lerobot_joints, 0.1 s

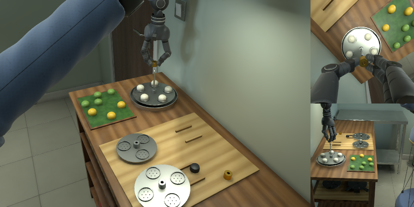R joints 119 4 -127 59 -75 44 21, 963 -20 198, -2 3 -100, -50 87 3, 14, tips 0 -18 176, 15 18 178, -15 19 178. Torso joints 577. Base. Camera 160 -738 710, 62 54 -57, 68 -74 3
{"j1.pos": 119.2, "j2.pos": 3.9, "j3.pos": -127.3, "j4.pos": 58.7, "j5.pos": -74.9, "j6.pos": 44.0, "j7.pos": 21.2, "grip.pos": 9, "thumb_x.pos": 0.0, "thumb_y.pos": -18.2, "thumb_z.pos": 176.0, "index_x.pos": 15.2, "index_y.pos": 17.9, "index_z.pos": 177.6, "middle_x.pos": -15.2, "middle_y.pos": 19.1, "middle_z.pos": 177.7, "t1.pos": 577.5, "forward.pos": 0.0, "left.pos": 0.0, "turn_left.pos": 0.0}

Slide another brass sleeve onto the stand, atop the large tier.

{"j1.pos": 119.2, "j2.pos": 5.2, "j3.pos": -126.4, "j4.pos": 60.2, "j5.pos": -74.4, "j6.pos": 43.2, "j7.pos": 21.8, "grip.pos": 0, "thumb_x.pos": 0.0, "thumb_y.pos": -2.5, "thumb_z.pos": 169.2, "index_x.pos": 15.2, "index_y.pos": 6.0, "index_z.pos": 173.5, "middle_x.pos": -15.2, "middle_y.pos": 5.3, "middle_z.pos": 172.8, "t1.pos": 577.5, "forward.pos": 0.0, "left.pos": 0.0, "turn_left.pos": 0.0}
